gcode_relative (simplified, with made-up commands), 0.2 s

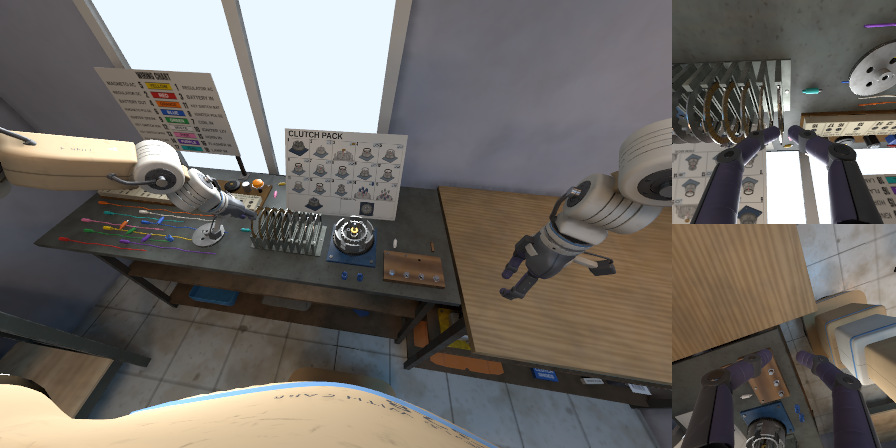R 362 -323 992, 0 0 -100, -92 39 0, 27, tips 0 -22 146, 0 22 146. L 514 346 936, 50 0 -87, 1 100 0, 8, tips 0 13 146, 0 -12 147. Base. Head 8 49. Camera 95 11 1440, 64 9 -76, 14 -99 0

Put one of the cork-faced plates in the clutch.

T1 G91 G1 X0.0 Y0.0 Z0.0 A0.0 B0.0 C0.0 S27.6
T2 G91 G1 X4.4 Y-3.0 Z-10.8 A0.0 B0.0 C0.0 S7.9
